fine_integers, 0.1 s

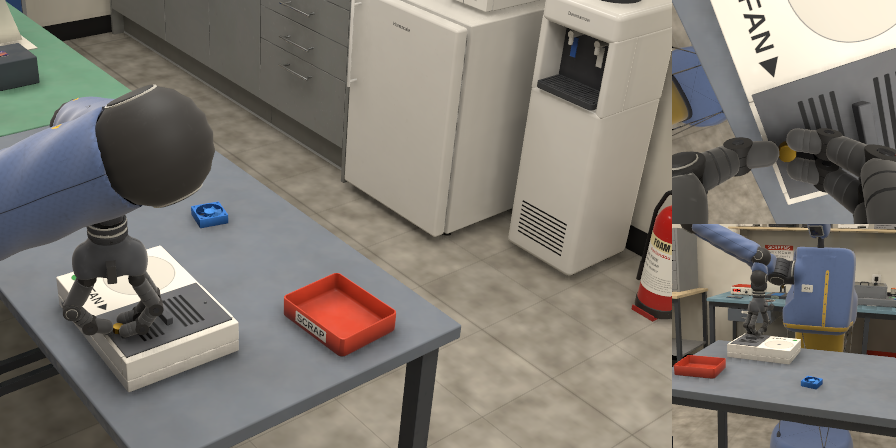R 543 -216 69, 0 -1 -100, 91 -40 0, 7, tips 0 -16 158, 15 12 158, -15 14 159. Camera 14 -1387 1020, 55 66 -51, 79 -62 5
54285,-21576,6927,26267,17122,-49,660,0,-1633,15796,1517,1167,15819,-1517,1387,15942

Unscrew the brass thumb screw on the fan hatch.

54364,-21597,6989,28913,12184,-75,2180,0,-2333,15896,1517,2267,16019,-1517,2187,15942
